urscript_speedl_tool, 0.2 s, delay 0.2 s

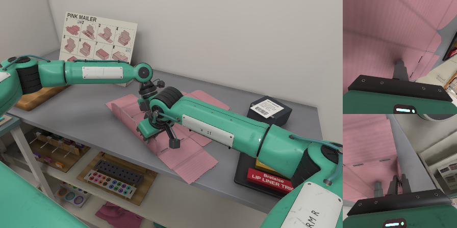R -50 526 542, -26 92 30, -76 0 -65, 12. L -17 557 646, 35 85 -39, 68 -52 -51, 0. Base. Camera 1423, 3 61 79, 100 -4 0

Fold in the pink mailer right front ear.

speedl(in_tool([-0.002, 0.001, -0.002, 0.01, 0.01, 0.01]), a=5) # right
rq_move(255) # right
speedl(in_tool([0.000, 0.000, 0.000, 0.00, 0.00, 0.00]), a=5) # left
rq_move(255) # left
set_base([0.000, 0.000, 0.00])
